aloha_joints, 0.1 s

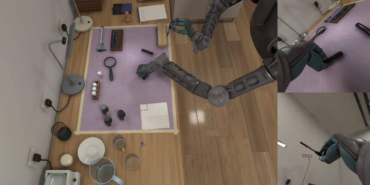R joints 21 33 -65 116 -92 -88 99, 496 -137 255, 96 -27 -1, -3 -17 98, 8, tips 16 32 124, 24 55 126, 6 55 126, -10 41 59. L joints 50 15 -58 69 29 -58 31, 667 42 16, 1 0 -100, -96 28 -1, 12, tips 15 -32 124, 24 -59 126, 6 -60 125, -10 -40 61. Torso joints 375. Base. Camera 624 814 1243, 6 -47 -88, -100 0 -7
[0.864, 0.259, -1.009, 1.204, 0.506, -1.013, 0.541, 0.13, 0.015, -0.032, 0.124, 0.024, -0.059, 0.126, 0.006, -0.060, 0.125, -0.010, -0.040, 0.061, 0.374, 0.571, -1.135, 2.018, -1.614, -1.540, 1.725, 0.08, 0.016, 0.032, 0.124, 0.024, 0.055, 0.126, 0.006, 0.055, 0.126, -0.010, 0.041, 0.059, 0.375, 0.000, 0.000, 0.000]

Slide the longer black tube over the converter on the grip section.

[0.867, 0.261, -1.007, 1.211, 0.508, -1.021, 0.541, 0.00, 0.017, -0.048, 0.119, 0.022, -0.050, 0.123, 0.006, -0.053, 0.122, -0.010, -0.040, 0.059, 0.374, 0.571, -1.135, 2.018, -1.614, -1.540, 1.725, 0.00, 0.017, 0.041, 0.122, 0.023, 0.050, 0.125, 0.006, 0.052, 0.124, -0.010, 0.041, 0.060, 0.375, 0.000, 0.000, 0.000]
